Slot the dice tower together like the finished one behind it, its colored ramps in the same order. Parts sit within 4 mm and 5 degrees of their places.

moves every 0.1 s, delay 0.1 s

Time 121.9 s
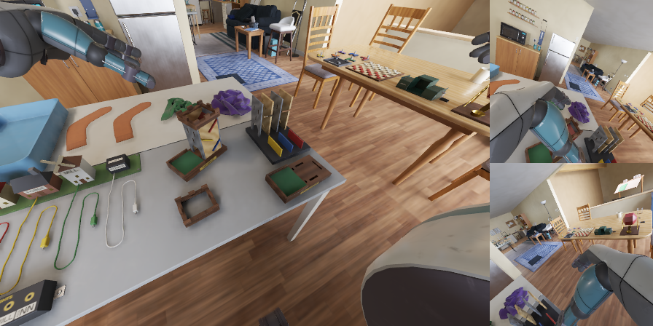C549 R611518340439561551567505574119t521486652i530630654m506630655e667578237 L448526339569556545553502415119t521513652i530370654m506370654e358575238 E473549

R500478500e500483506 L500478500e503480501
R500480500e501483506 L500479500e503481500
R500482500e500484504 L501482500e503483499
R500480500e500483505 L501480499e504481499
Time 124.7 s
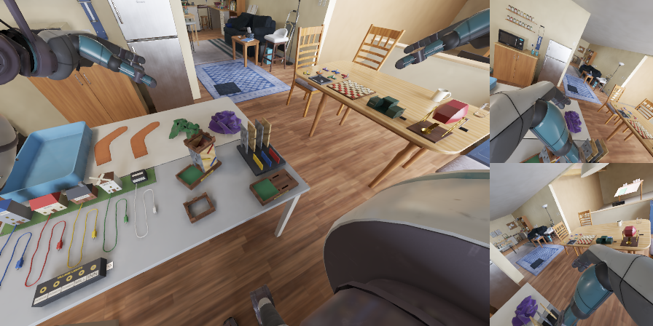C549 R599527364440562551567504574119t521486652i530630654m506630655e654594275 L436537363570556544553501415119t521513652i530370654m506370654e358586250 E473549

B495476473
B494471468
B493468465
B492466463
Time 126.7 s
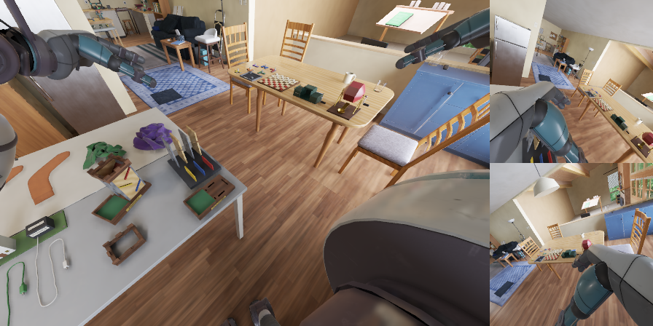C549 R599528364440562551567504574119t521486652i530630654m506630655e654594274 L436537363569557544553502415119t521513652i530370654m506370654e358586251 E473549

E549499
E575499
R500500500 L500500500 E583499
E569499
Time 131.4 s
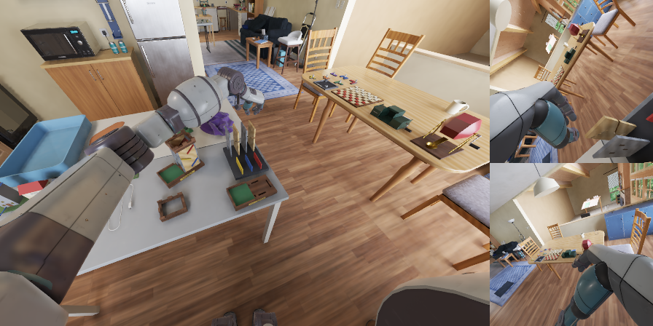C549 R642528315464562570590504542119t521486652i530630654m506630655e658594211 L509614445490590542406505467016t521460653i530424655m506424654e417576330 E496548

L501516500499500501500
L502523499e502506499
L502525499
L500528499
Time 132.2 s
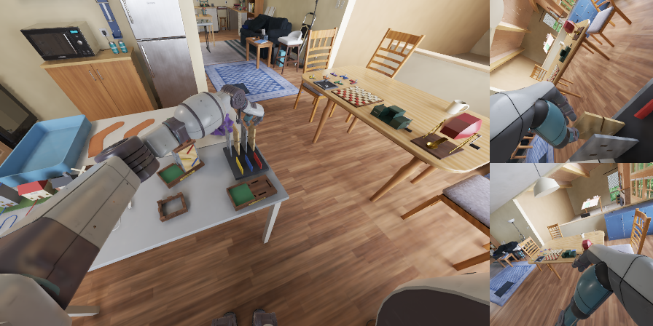C549 R642528314464561570590504542119t521486652i530630654m506630655e658594211 L510630444489590542406504467016t521460653i530424655m506424654e420582328 E496548

L499513500
L500506500
hold
hold
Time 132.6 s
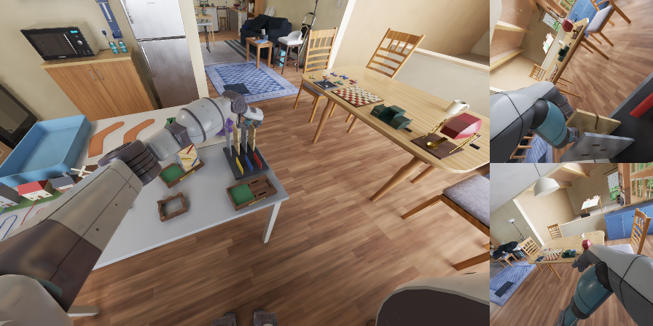C549 R642528315464562570590504542119t521486652i530630654m506630655e658594211 L510636444489590542406504467016t521460653i530424655m506424654e421585327 E496548

hold
Lt500497500i500503499m500501500
Lt500494500i500507499m500505500
Li500506500
Lt500495500i500504500m500505500
Li501500500m500505500
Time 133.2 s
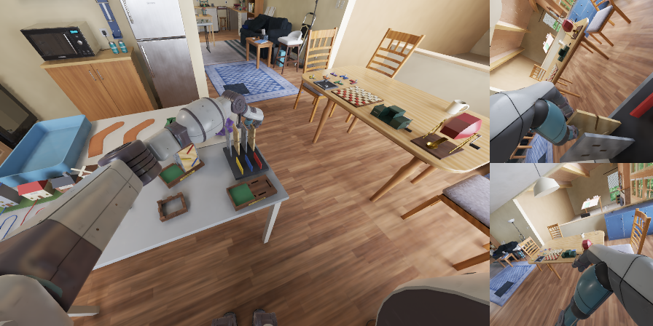C549 R642528315464562570590504542119t521486652i530630654m506630655e658594211 L510636444489590542406504467007t521456653i530429655m506427654e421585327 E496548

Lt500500499m500505500
Lt500496498i500504499m500501499
Lt501488496i499508498m500502498
Lt502481494i499512496m500503497
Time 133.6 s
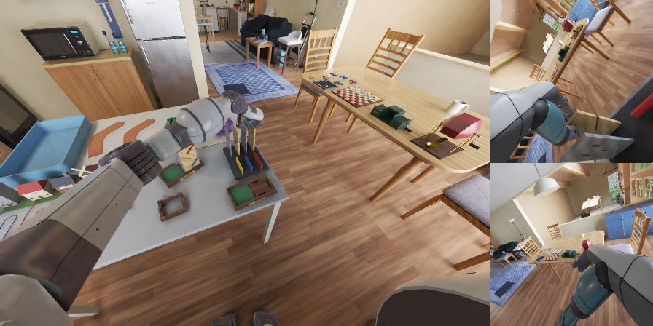C549 R642528315464562570590504542119t521486652i530630654m506630655e658594211 L510636444489590542406504467005t521456653i530430654m506430654e421585327 E496548

Lt502480494i499512496m500505498
L500498500
L500491500t502482494
L500483500i500512495m501506497
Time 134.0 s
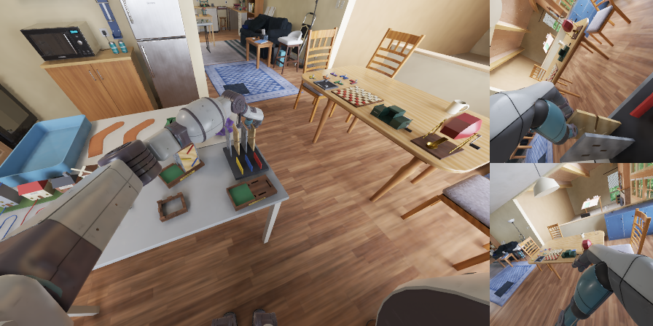C549 R642528315464562570590504542119t521486652i530630654m506630655e658594211 L510636444489590542406504467003t521453653i530430655m506430654e421585327 E496548

L500479500500501500500
L499480499500504501500
L499482497500509500500
L499484494500514500500
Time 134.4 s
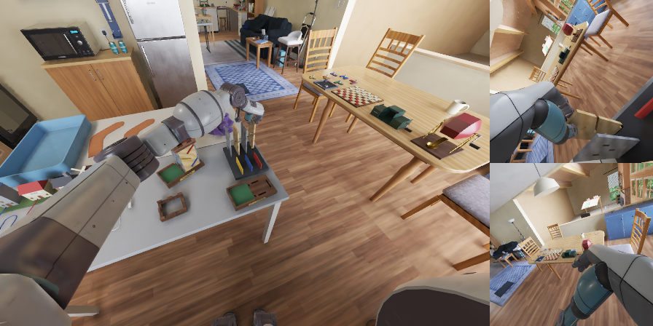C549 R642528315464561570590504543119t521486652i530630654m506630655e658594211 L510628444490590542405503470003t521453653i530431654m506430654e419582328 E496548

L498486488499517500500e492493500
L499484483499518500500e491493500
L501482478500518500500e490495498
L503483473500519500500e489498497
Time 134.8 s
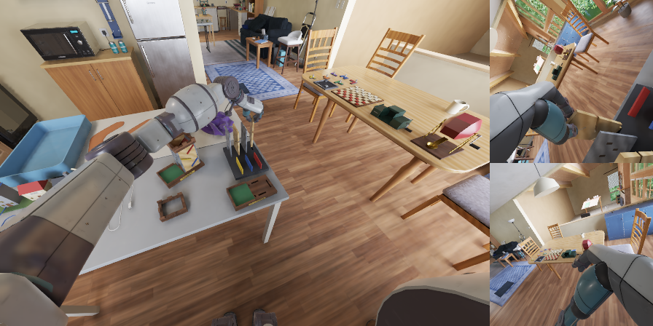C549 R642528315464561570590504543119t521486652i530630654m506630655e658594211 L510621438501590543400503496003t521453653i530431654m506430654e416579328 E496548

L503485469499519500500
L504488466498519500500
L504490464499519500500
L504493462499519500500
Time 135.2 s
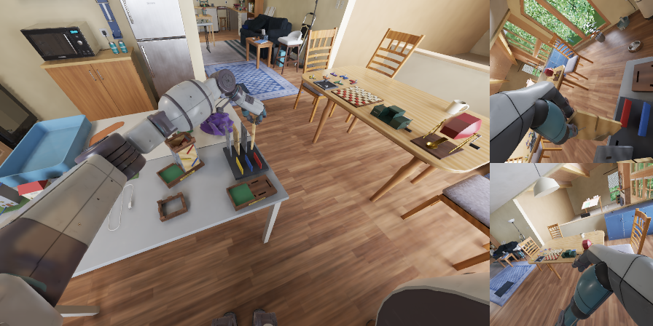C549 R642528315464561570590504543119t521486652i530630654m506630655e658594211 L512614425513590542403503523003t521453653i530431654m506430654e411579327 E496548

L505498461499518500500
L505500462499518500500e493504496
L505504462499519500500e494504496
L504506463499519500500
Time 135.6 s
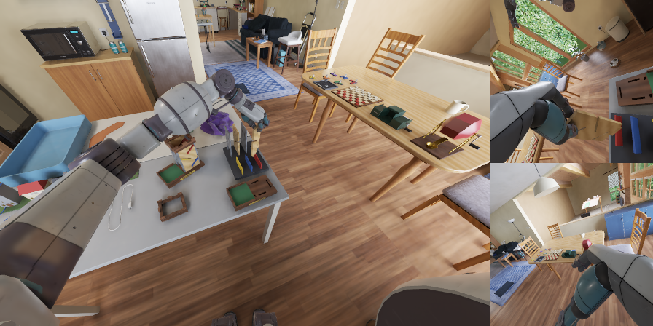C549 R642528315464561570590504543119t521486652i530630654m506630655e658594211 L514613408524590537412503548003t521453653i530431654m506430654e407582325 E496548

L503511464499519500500
L502513465499519500500
L501515466498519500500
L500516468499519501500
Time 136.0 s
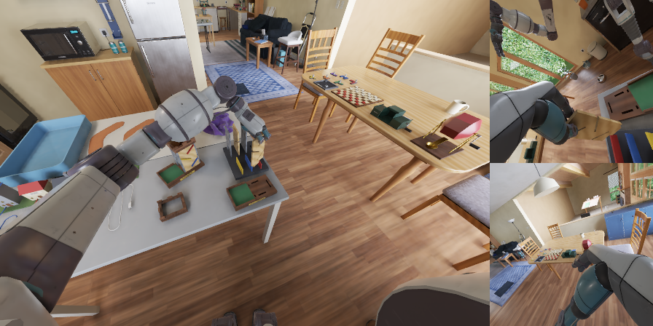C549 R642528315464562570590504543119t521486652i530630654m506630655e658594211 L516617394532590530427504568003t521453653i530431654m506430654e405586322 E496548

L499518472499518501500e501506498
L498517476499516500500e501504499
L497514481499514500500
L498510485499512501500
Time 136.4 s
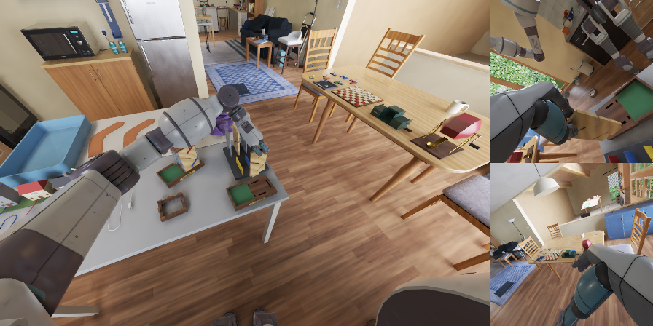C549 R642528315464562570590504542119t521486652i530630654m506630655e658594211 L515624381539590519449504586003t521453653i530431654m506430654e405589321 E496548

L499508490499509501500
L499506494499505500500
L499503497500502500500
L500500499500501501500
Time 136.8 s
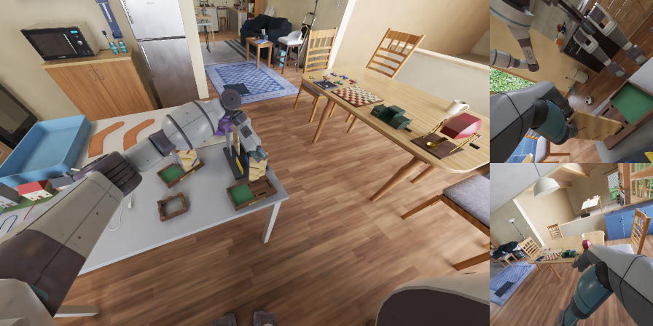C549 R642528315464562570590504542119t521486652i530630654m506630655e658594211 L515627377541590514458505591003t521453653i530431654m506430654e406590320 E496548

hold
L500500500
hold
hold
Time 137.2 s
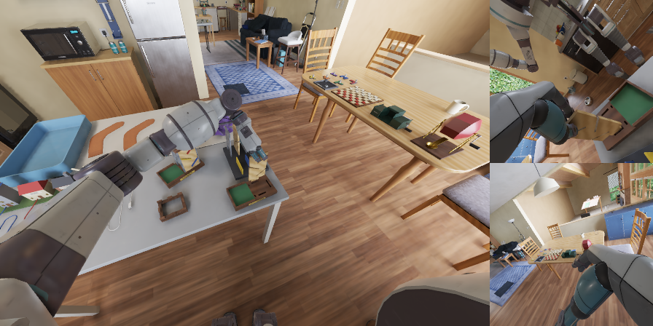C549 R642528315464562570590504542119t521486652i530630654m506630655e658594211 L515627377540590514459504591003t521453653i530431654m506430654e406590321 E496548

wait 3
L500503500500500499500
L500507501499499499500
L500509501
L500506501500499499500
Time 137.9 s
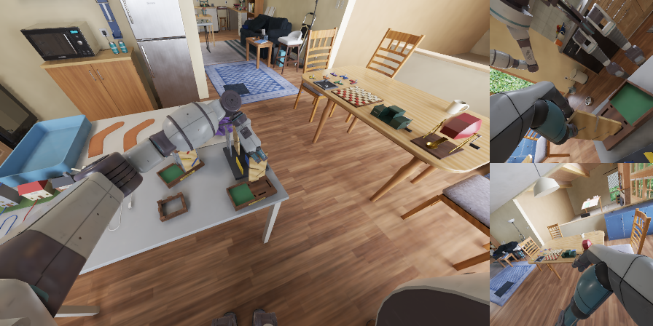C549 R642528315464562570590504542119t521486652i530630654m506630655e658594211 L515629377541590514459505591003t521453653i530431654m506430654e406591320 E496548

L500503500500499499500
hold
hold
hold
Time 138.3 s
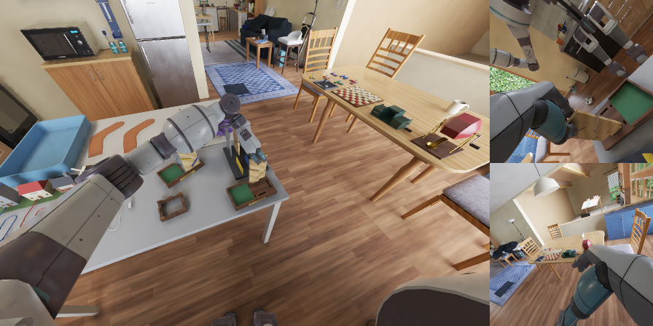C549 R642528315464562570590504542119t521486652i530630654m506630655e658594211 L515631377542590514458506590003t521453653i530431654m506430654e406592319 E496548

L500501500
L500502500
L500503500
L500504500
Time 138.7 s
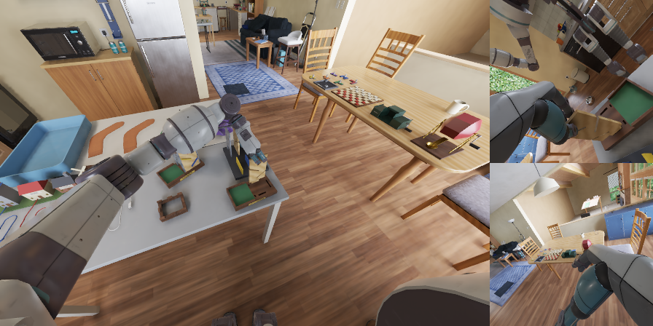C549 R642528315464562570590504542119t521486652i530630654m506630655e658594211 L515631377542590514458506590003t521453653i530431654m506430654e406592319 E496548

L500506500
L500509500
L501511500500500501500
L501511500
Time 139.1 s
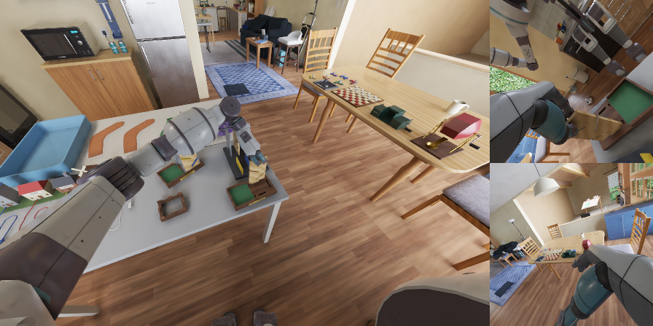C549 R642528315464562570590504542119t521486652i530630654m506630655e658594211 L515634377542590514458506590003t521453653i530431654m506430654e407593319 E496548

L500507500
hold
Lt503483494i499513495
L500502501
Lt502487496i499510497m500504498
Lt501496499i500503499m500501500
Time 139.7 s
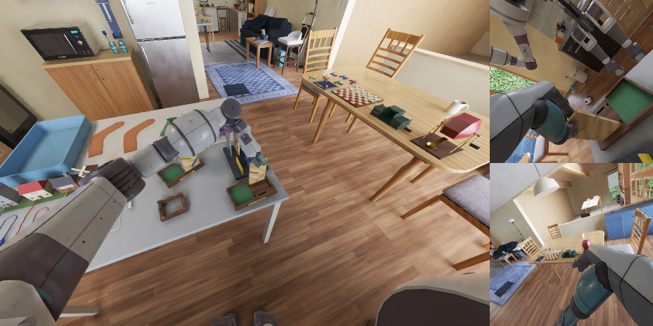C549 R642528315464562570590504542119t521486652i530630654m506630655e658594211 L515636377541590514458506590003t521453653i530431655m506429654e407594319 E496548

Lt500501500i501500500m500499500
Li500499500
Lt500501500m500499500
Li500499500m500499500
Lt500502500i500497500m500497500
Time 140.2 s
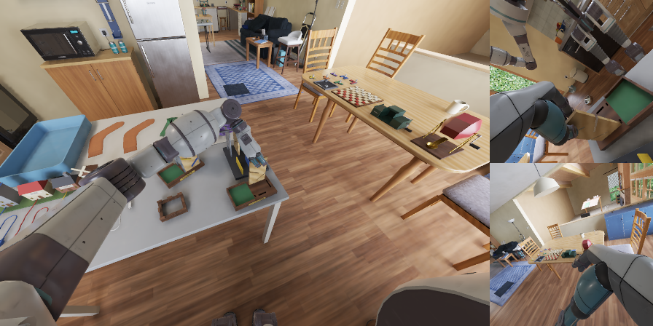C549 R642528315464562570590504542119t521486652i530630654m506630655e658594211 L515637377541590514458506590007t521456653i530429655m506428654e407594319 E496548

Lt500505500i500494500m500495500
Lm500496500
Li500497500m500498500
L500499500
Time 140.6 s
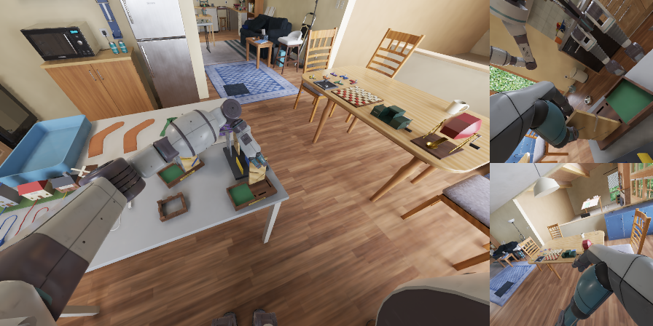C549 R642528315464561570590504542119t521486652i530630654m506630655e658594211 L515637377541590514458506590016t521460653i530423655m506424654e407594319 E496548

L500491500t501500500
L500483500
L500477500500499500500e496488504
L499477500499498500500
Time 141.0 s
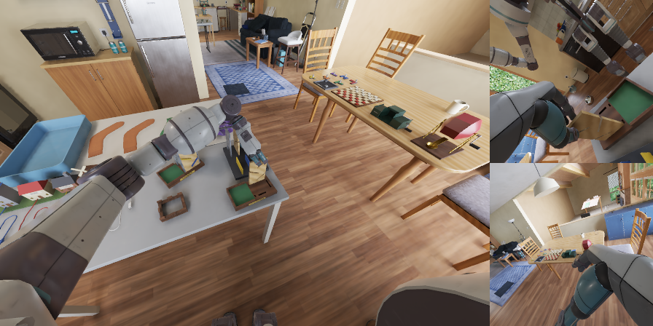C549 R642528315464561570590504542119t521486652i530630654m506630655e658594211 L515632377541590514457505590016t521460653i530423655m506423654e407593319 E496548

L497481505500493500500
L494489510500488500500
L491493515500484500500
L489493519500482500500
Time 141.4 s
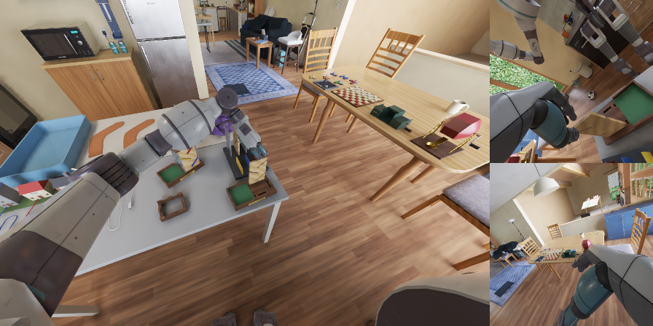C549 R642528315464562570590504543119t521486652i530630654m506630655e658594211 L513625380538590519446505584016t521460653i530423655m506423654e404590320 E496548

L489494521500481499500
L489495522500481499500
L490495522501482500500e487496496
L491496522501482500500e488494497
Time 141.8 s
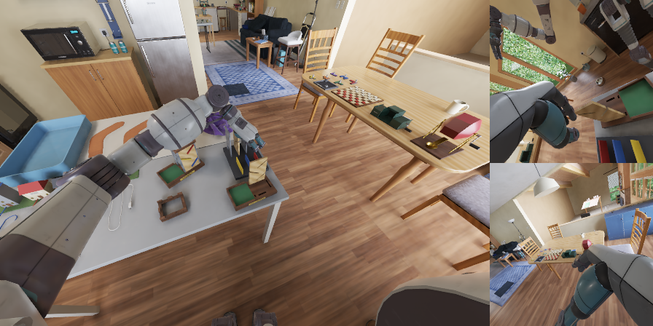C549 R642528315464561570590504543119t521486652i530630654m506630655e658594211 L508622390532590528425506566016t521460653i530423655m506423654e399590317 E496548

L491498522501482500500
L491500522500481500500
L491501522500481500500
L491501522501481500500
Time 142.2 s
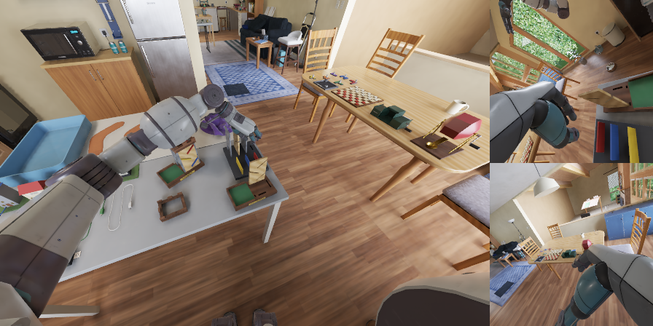C549 R642528315464561570590504543119t521486652i530630654m506630655e658594211 L504622400522591536410505543016t521460653i530423655m506423654e395588316 E496548

L491501523501482500500
L490501525501482500500
L489501527501481500500
L488502528501481500500
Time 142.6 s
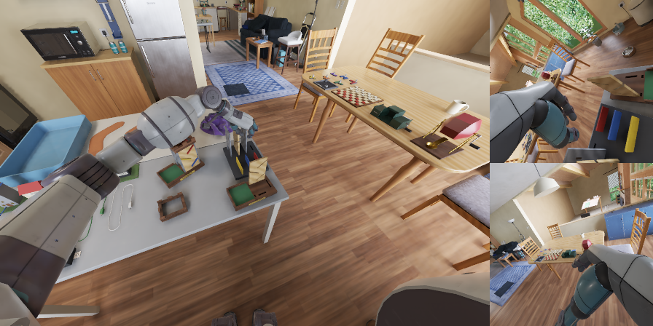C549 R642528315464561570590504542119t521486652i530630654m506630655e658594211 L500622410511591541402505517016t521460653i530423655m506423654e393587316 E496548

L487503530501482500500e501494504
L486503531501482501500
L486504532501482501500
L487505530501483500500
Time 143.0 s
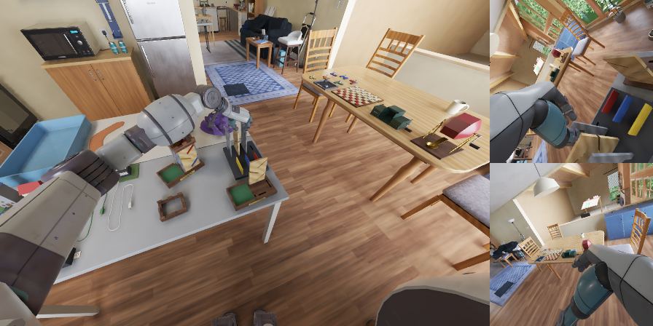C549 R642528315464562570590504542119t521486652i530630654m506630655e658594211 L493623423499590543401504490016t521460653i530423655m506423654e394585317 E496548

L488506526501486500500
L490506521501489501500
L494505515500492501500
L497504510500494500500
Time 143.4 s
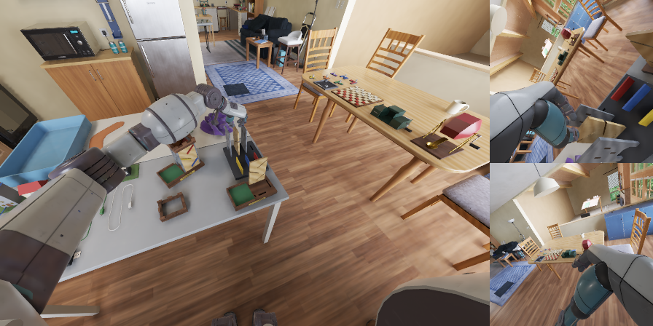C549 R642528315464562570590504542119t521486652i530630654m506630655e658594211 L489625433492590542404504472016t521460653i530423655m506423654e397585319 E496548

L498502505
L499502501501499501500
hold
hold
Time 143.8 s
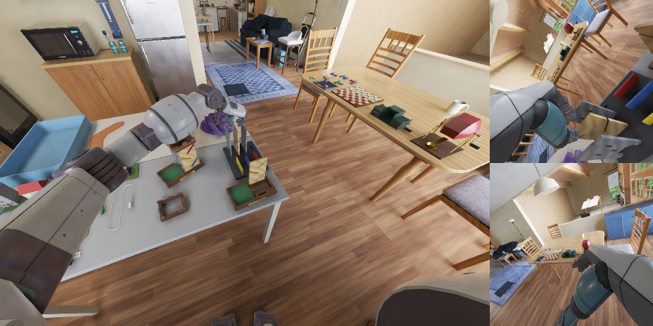C549 R642528315464562570590504542119t521486652i530630654m506630655e658594211 L488626436489590542406504467016t521460653i530423655m506423654e398585320 E496548

L500506500
L500514500
L500519499
L500518500
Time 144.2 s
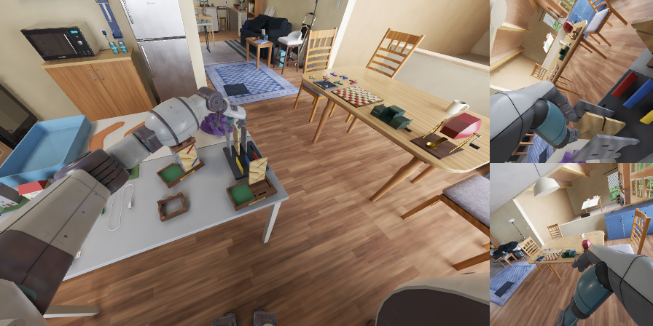C549 R642528315464562570590504542119t521486652i530630654m506630655e658594211 L487630436489590542406503467016t521460653i530423655m506423654e399586319 E496548

L500515500
L500512500
L500507499
hold
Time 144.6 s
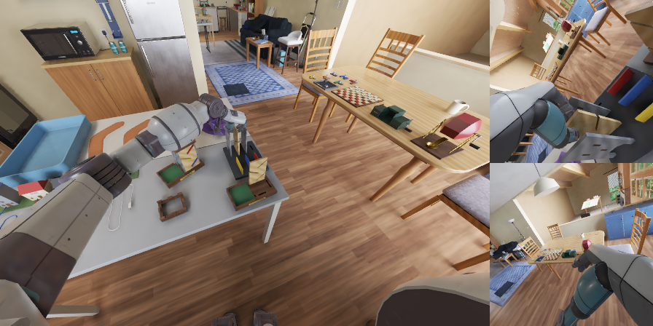C549 R642528315464562570590504542119t521486652i530630654m506630655e658594211 L487636435489590542406503467016t521460653i530423655m506423654e400589318 E496548

hold
hold
Lt500498500i499503500m500501500
Lt500495500i499506500m500505500
Lt500495500
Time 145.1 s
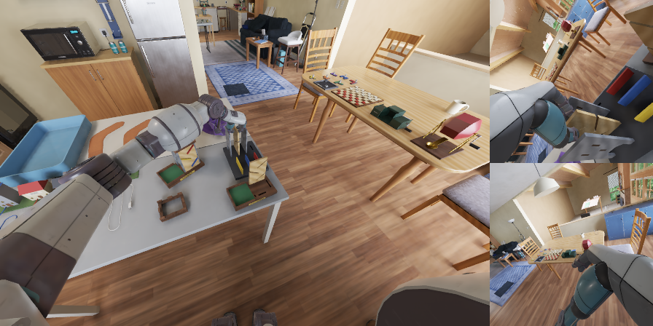C549 R642528315464562570590504542119t521486652i530630654m506630655e658594211 L487636435489590542406503467015t522459653i530425655m506424654e400589318 E496548

Lt500495500i500506500m500505500
Lt500495500i500506500m500505500
Lt499500500i500502500m500505500
Lt500498499i500503499m500500499
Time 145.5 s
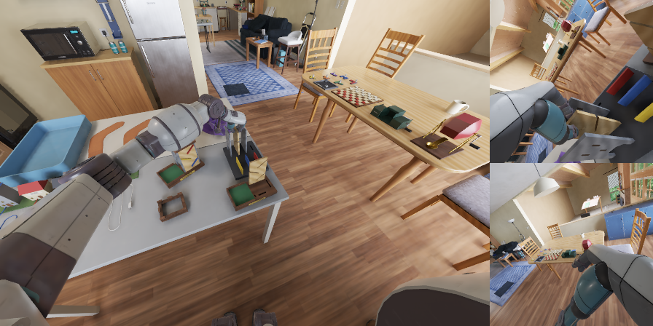C549 R642528315464561570590504542119t521486652i530630654m506630655e658594211 L487636435489590542406503467005t522456654i530430656m506430655e400589318 E496548

Lt501490496i500507497m500501498
Lt502482494i500511496m500503498
Lt502479493i500514495m500505498
L500498500
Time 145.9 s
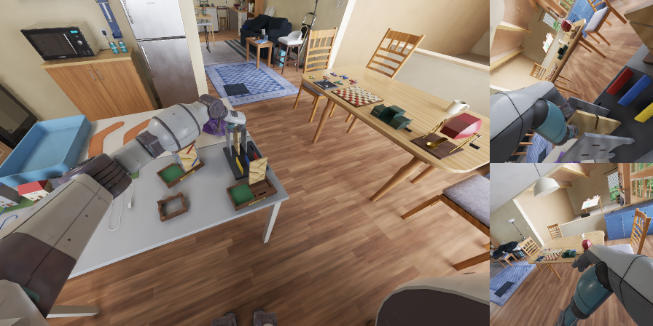C549 R642528315464562570590504542119t521486652i530630654m506630655e658594211 L487636435489590542406503467003t522454653i530431655m506430654e400589318 E496548

L500491500t502481494m500505498
L500481500500501500500
L500472499500503500500e494485504
L500468495500506500500
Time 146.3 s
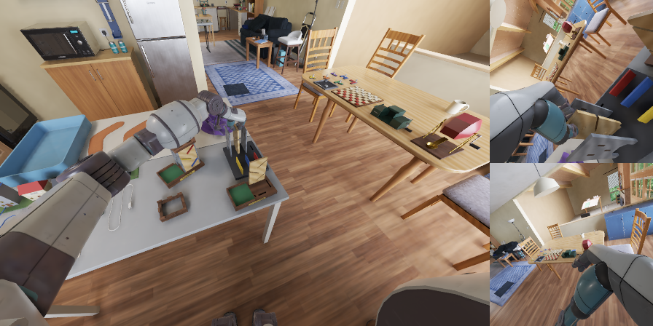C549 R642528315464561570590504542119t521486652i530630654m506630655e658594211 L488631435489590542405504468003t522454653i531431655m506430654e399588318 E496548

L500468484500511500500
L500472472499516500500
L500478462499518500500
L500484455500519499500
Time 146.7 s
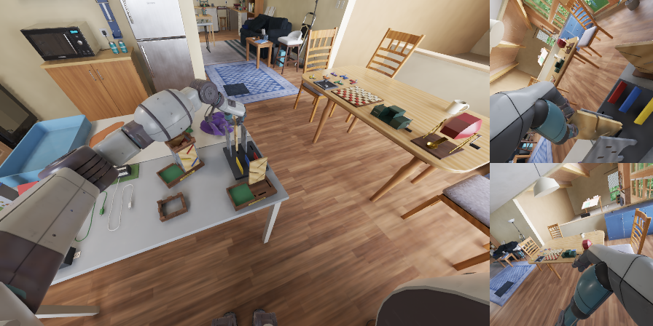C549 R642528315464561570590504543119t521486652i530630654m506630655e658594211 L488619429495590543402503482003t522454653i531432655m506430654e393582318 E496548

L501491449499520499500
L500495446499520500500e476502483
L500498445499519500500e477501482
L499500444499519500500e478504481
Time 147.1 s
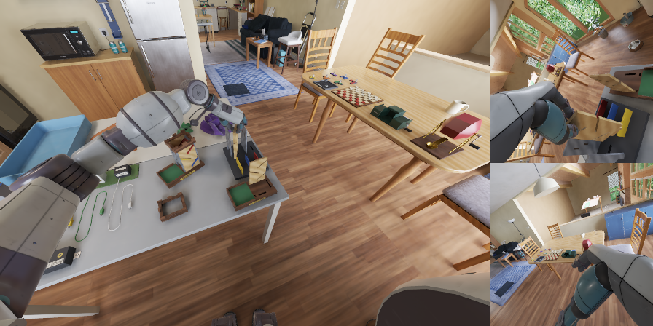C549 R642528315464561570590504543119t521486652i530630654m506630655e658594211 L489614405509590543401504514003t522454653i531432655m506430654e383583311 E496548

L499502444498519500500e481505482
L499504444498519500500e483505483
L500501446499519500500e485504484
L501501447499519500500e488504487
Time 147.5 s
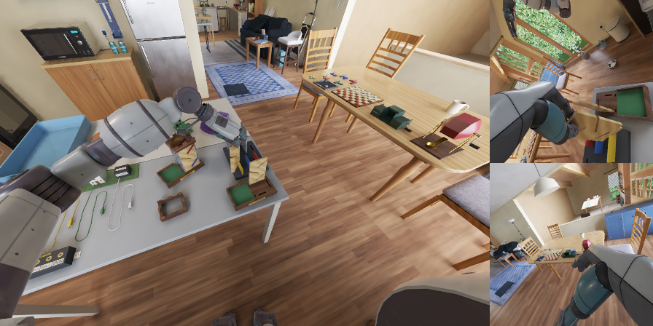C549 R642528315464561570590504543119t521486652i530630654m506630655e658594211 L489614382521590539409504540003t522454653i531432655m506430654e374585303 E496548

L504500452498520500500e493503492
L507500458498520500500e499503498
L514501466499520500500e508504505
L522503473499520500500e517506512
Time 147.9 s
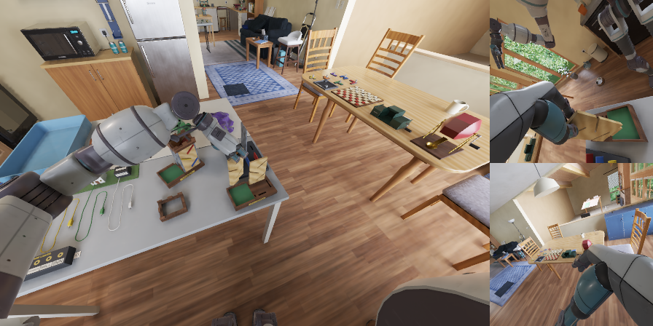C549 R642528315464561570590504543119t521486652i530630654m506630655e658594211 L491614362531590531424504564003t522454653i531432655m506430654e370586299 E496548

L532507483499520500500e529507522
L540513492499519501500e539508527
L545518501499517501500e546510529
L545519508500514500500e547508527
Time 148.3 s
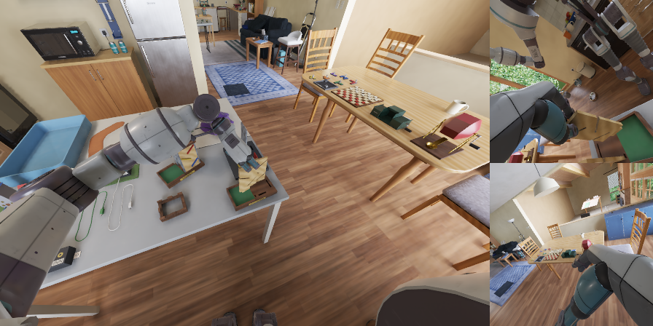C549 R642528315464562570590504542119t521486652i530630654m506630655e658594211 L506618355539590521445504583003t522454653i531432655m506430654e381589307 E496548

L538520509500510500500
L529516508500507500500
L520511507500504500500
L513509504500503500500
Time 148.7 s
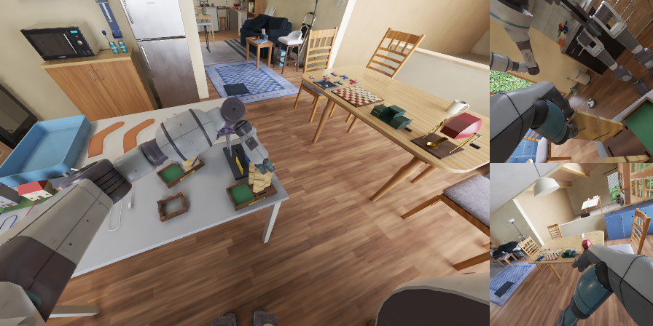C549 R642528315464562570590504542119t521486652i530630654m506630655e658594211 L521626358541590514458505590003t522454653i531432655m506430654e399593316 E496548

L506504502
hold
hold
hold
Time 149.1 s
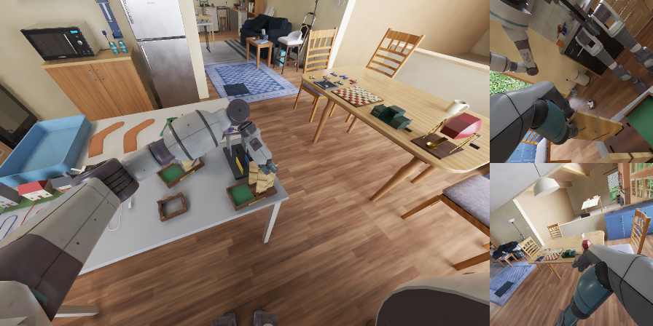C549 R642528315464562570590504542119t521486652i530630654m506630655e658594211 L523627359541590514459505591003t522454653i531432655m506430654e403593317 E496548

L500503500500499500500
L500507500500498500500
L500508499
L500506499499498499500
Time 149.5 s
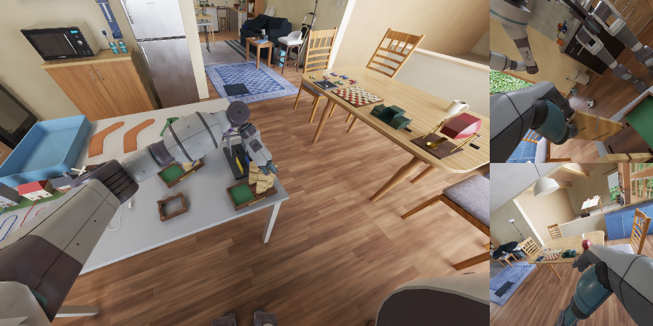C549 R642528315464562570590504542119t521486652i530630654m506630655e658594211 L523629359541590514458505590003t522454653i531432655m506430654e403594317 E496548

L500503500
hold
hold
Li498514494m501506497
hold
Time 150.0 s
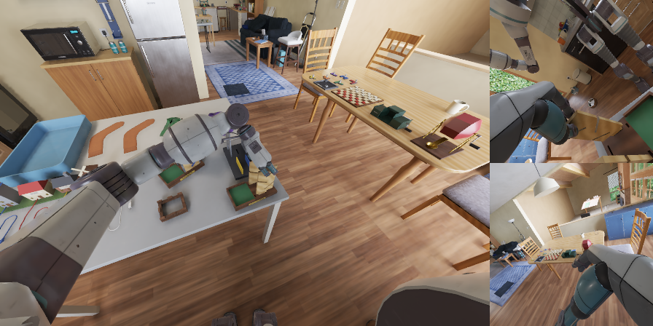C549 R642528315464561570590504542119t521486652i530630654m506630655e658594211 L523630359542590514456506590003t522454653i531432655m506430654e403596316 E496548

hold
L500501500
L500501499
hold
